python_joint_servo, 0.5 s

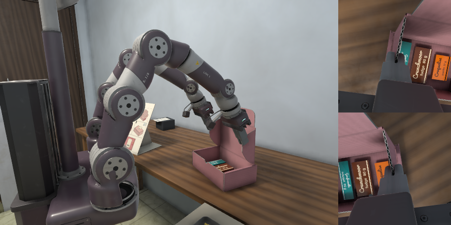R joints -3 16 3 104 -3 29 5, 539 -165 184, 46 0 -89, 1 -100 0, 3. L joints -20 21 3 98 -17 34 33, 538 50 184, 45 0 -89, 0 -100 0, 3. Torso joints 592. Base. Camera 20 -713 446, 37 91 -20, 92 -38 -3
right.servo_j([-0.060, 0.288, 0.057, 1.814, -0.046, 0.507, 0.085])
right.gripper.move(0.003)
left.servo_j([-0.357, 0.358, 0.056, 1.706, -0.292, 0.595, 0.568])
left.gripper.move(0.003)
torso.move(0.592)
base.move(0.000, 0.000, 0.000)

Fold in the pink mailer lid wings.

right.servo_j([-0.067, 0.156, 0.195, 2.069, -0.224, 0.159, 0.277])
right.gripper.move(0.004)
left.servo_j([-0.417, 0.208, 0.241, 1.917, -0.738, 0.334, 1.068])
left.gripper.move(0.004)
